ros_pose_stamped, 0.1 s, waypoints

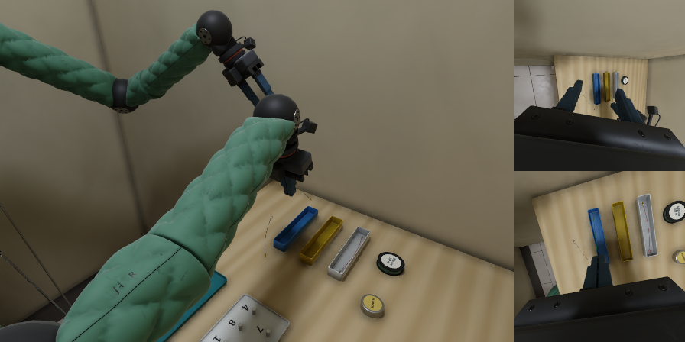R 842 -186 161, 27 18 -95, 55 -83 0, 1. L 852 23 315, 52 -28 -81, 26 -85 46, 60. Camera 565 -740 566, 29 82 -50, 94 -33 0
right_pose: {position: {x: 0.8421, y: -0.1857, z: 0.1614}, orientation: {x: -0.945, y: -0.285, z: -0.156, w: 0.046}}
right_gripper: {position: 0.0005}
left_pose: {position: {x: 0.8524, y: 0.0228, z: 0.3147}, orientation: {x: 0.931, y: 0.188, z: 0.240, w: 0.200}}
left_gripper: {position: 0.0601}

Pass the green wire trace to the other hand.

right_pose: {position: {x: 0.8421, y: -0.1857, z: 0.1414}, orientation: {x: -0.944, y: -0.284, z: -0.158, w: 0.054}}
right_gripper: {position: 0.0001}
left_pose: {position: {x: 0.8525, y: 0.0224, z: 0.3139}, orientation: {x: 0.932, y: 0.187, z: 0.239, w: 0.198}}
